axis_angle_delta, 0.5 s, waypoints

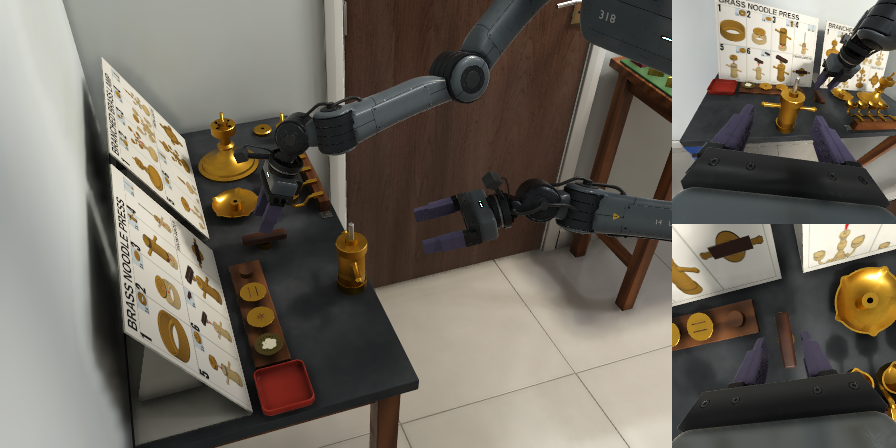R 718 -350 875, 37 -13 -92, -36 -93 -1, 46. L 542 -54 955, 82 -51 -26, -53 -85 0, 80. Base. Camera 1206 606 1750, -44 -63 -64, -81 59 -2

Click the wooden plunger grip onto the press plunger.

right position: 0.1 0.0 -4.1; rotation: -0.59 -0.64 -0.49 1.1
left position: 0.0 0.0 -0.1
